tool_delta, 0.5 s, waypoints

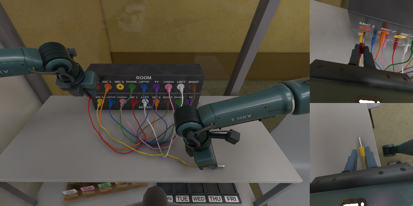R 180 448 233, 49 87 -2, -5 0 -100, 23. L -239 342 444, 0 88 48, 100 0 -1, 13. Base. Head 0 41. Camera 1283, 0 66 75, 100 0 0

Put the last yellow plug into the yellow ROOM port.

R493500511501499499500 L509500505500500500488 B500500500
